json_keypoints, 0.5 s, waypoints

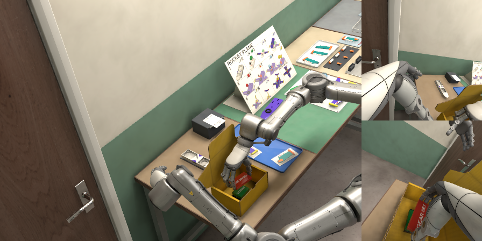R 583 239 892, -11 6 -99, 29 96 2, 79, tips 10 -1 134, 25 94 136, 7 95 136, -12 95 132. L 671 496 1103, -1 -74 -67, -100 2 0, 104, tips 9 10 133, 25 -112 135, 7 -113 135, -11 -113 131. Base. Camera -136 1263 2218, 54 -57 -62, -79 -60 -15
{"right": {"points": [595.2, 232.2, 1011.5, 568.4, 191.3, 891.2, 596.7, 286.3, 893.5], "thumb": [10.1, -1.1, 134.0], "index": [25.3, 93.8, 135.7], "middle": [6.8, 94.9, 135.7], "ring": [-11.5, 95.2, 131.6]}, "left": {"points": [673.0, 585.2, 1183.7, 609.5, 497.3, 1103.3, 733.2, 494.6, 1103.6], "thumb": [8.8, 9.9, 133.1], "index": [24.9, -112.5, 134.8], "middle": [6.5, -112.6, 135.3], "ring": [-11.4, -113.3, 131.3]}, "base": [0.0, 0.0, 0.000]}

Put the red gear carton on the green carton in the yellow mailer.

{"right": {"points": [598.7, 231.7, 967.0, 574.3, 198.1, 846.8, 598.4, 278.9, 848.9], "thumb": [6.1, 9.4, 134.5], "index": [24.1, 86.3, 135.6], "middle": [6.7, 93.0, 135.5], "ring": [-11.5, 94.3, 131.6]}, "left": {"points": [673.3, 585.4, 1183.5, 609.7, 497.5, 1103.1, 733.4, 494.8, 1103.4]}, "base": [0.1, 0.2, 0.000]}
